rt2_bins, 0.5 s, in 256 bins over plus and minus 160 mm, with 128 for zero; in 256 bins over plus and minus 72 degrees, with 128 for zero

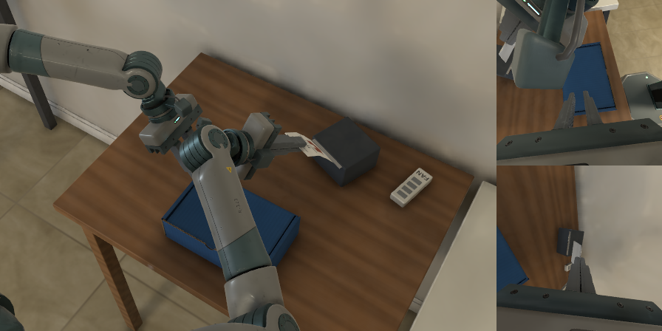R 756 -168 204, 76 -32 -56, 52 -21 83, 0. L 624 -20 145, -1 -47 -88, -100 1 0, 21. Base. Camera 69 -477 1157, 50 31 -81, 52 -85 0

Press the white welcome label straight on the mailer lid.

0 32 166 112 127 124 152 255 128 129 128 128 128 128 213 128 128 128
